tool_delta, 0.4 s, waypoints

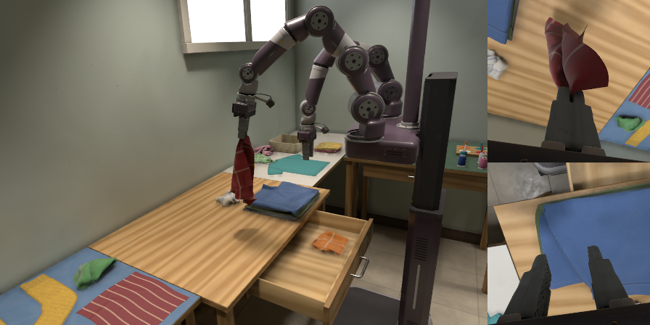R 267 473 1432, 0 100 0, -52 0 -85, 41. L -24 288 1163, -18 98 3, -37 -4 -93, 2. Base. Camera 1485, -2 32 95, 100 7 0

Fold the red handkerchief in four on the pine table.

R501500500500499500500 L500500500500500498503 B502619499
